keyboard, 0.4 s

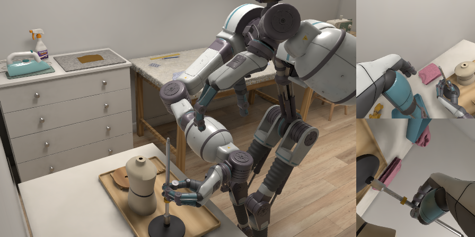R -11 654 751, -100 0 9, -9 -1 -100, 4, tips 22 46 152, 30 70 154, 6 71 154. L 123 371 705, 0 100 1, 88 -1 48, 116, tips 21 11 152, 33 -123 155, 9 -127 154. Camera 833, 1 48 88, 100 -3 0

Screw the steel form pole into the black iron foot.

R> f2 x1 thumb -3 -31 13 index 0 22 10 middle 0 11 5 L> a21 f12 w5 q17 x32 thumb 0 -14 0 index 0 14 0 middle 0 14 0
